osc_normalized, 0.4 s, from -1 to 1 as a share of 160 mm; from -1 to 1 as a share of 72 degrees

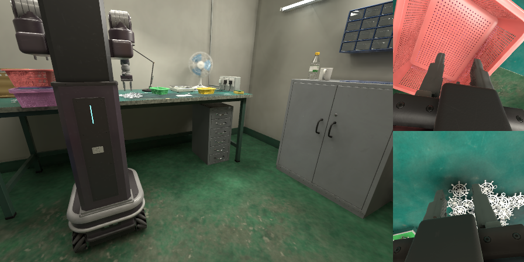R 601 -251 788, -1 -1 -100, -13 -99 1, 42. L 326 244 1014, -1 0 -100, 20 -98 0, 42. Base. Camera -1108 -65 963, 84 -43 -32, -45 -89 2

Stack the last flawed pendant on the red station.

[0.006, -0.002, -0.060, 0.001, -0.006, -0.007, 0.11, 0.000, 0.000, 0.000, 0.000, 0.000, 0.000, 0.11, 0.000, 0.000, 0.000]
